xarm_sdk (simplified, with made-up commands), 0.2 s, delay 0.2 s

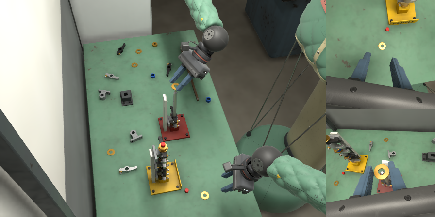R 657 -4 1061, 68 24 -69, 34 -94 0, 31. L 565 348 942, 40 -15 -90, -34 -94 0, 40. Base. Camera 856 728 1981, -12 -56 -82, -98 20 0
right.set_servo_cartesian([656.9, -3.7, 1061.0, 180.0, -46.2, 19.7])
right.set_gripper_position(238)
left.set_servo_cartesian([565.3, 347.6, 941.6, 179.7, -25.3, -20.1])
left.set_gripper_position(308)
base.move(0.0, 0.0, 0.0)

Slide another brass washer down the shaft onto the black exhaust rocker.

right.set_servo_cartesian([657.1, -3.0, 1046.1, 179.9, -46.2, 19.8])
right.set_gripper_position(177)
left.set_servo_cartesian([565.6, 348.4, 940.9, 179.6, -25.3, -20.0])
